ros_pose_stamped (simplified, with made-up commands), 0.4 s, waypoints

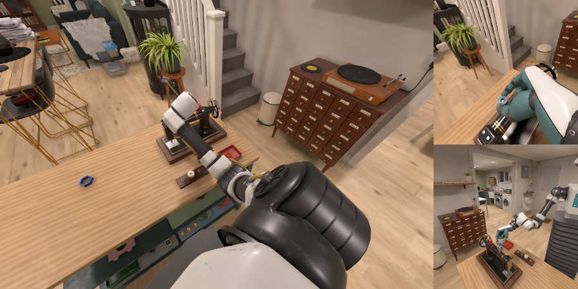R 599 -433 262, 70 12 -70, 17 -99 0, 8, tips 15 29 124, 16 59 125, 7 45 67, -10 41 59, -21 40 54. Base. Head -49 49. Camera 44 -64 731, 43 -50 -76, -76 -65 0
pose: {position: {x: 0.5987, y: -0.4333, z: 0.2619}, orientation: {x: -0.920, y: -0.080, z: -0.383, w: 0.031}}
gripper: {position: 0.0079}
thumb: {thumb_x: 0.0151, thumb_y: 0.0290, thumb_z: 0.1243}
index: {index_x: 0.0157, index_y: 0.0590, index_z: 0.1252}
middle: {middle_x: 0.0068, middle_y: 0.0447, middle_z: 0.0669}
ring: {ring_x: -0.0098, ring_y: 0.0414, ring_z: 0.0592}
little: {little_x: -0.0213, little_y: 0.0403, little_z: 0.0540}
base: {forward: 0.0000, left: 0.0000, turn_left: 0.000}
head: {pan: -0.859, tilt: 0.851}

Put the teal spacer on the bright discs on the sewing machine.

pose: {position: {x: 0.5990, y: -0.4325, z: 0.2508}, orientation: {x: -0.920, y: -0.080, z: -0.383, w: 0.032}}
gripper: {position: 0.0000}
thumb: {thumb_x: 0.0158, thumb_y: 0.0349, thumb_z: 0.1231}
index: {index_x: 0.0165, index_y: 0.0533, index_z: 0.1236}
middle: {middle_x: 0.0068, middle_y: 0.0446, middle_z: 0.0667}
ring: {ring_x: -0.0099, ring_y: 0.0413, ring_z: 0.0593}
little: {little_x: -0.0209, little_y: 0.0400, little_z: 0.0544}
base: {forward: -0.0001, left: 0.0000, turn_left: 0.000}
